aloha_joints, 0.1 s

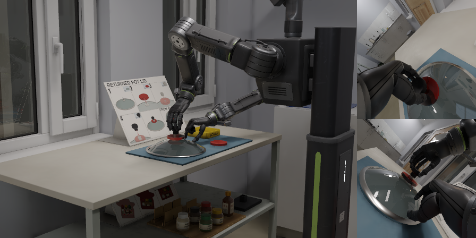R joints 55 36 -92 101 2 -10 58, 475 46 43, 25 47 -85, 40 75 53, 18, tips 13 18 104, 13 61 106, 5 36 63, -8 34 56, -18 33 50. L joints 111 8 -139 97 100 -80 165, 480 141 105, 0 0 -100, 0 -100 0, 39, tips 12 -14 104, 18 -66 105, 3 -67 105, -10 -60 102, -23 -61 92. Torso joints 675. Base. Camera -732 1701 494, 60 -78 -18, -79 -61 0
[1.942, 0.142, -2.427, 1.688, 1.754, -1.403, 2.888, 0.49, 0.012, -0.014, 0.104, 0.018, -0.066, 0.105, 0.003, -0.067, 0.105, -0.010, -0.060, 0.102, -0.023, -0.061, 0.092, 0.965, 0.625, -1.614, 1.763, 0.028, -0.167, 1.012, 0.22, 0.013, 0.018, 0.104, 0.013, 0.061, 0.106, 0.005, 0.036, 0.063, -0.008, 0.034, 0.056, -0.018, 0.033, 0.050, 0.675, 0.000, 0.000, 0.000]

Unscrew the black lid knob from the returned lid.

[1.991, 0.165, -2.458, 1.841, 1.537, -1.303, 2.753, 0.57, 0.012, -0.009, 0.104, 0.018, -0.070, 0.105, 0.003, -0.071, 0.105, -0.010, -0.069, 0.102, -0.023, -0.069, 0.092, 0.954, 0.621, -1.607, 1.756, 0.021, -0.163, 1.011, 0.28, 0.014, 0.013, 0.105, 0.012, 0.061, 0.105, 0.005, 0.036, 0.063, -0.009, 0.034, 0.056, -0.018, 0.033, 0.050, 0.675, 0.000, 0.000, 0.000]
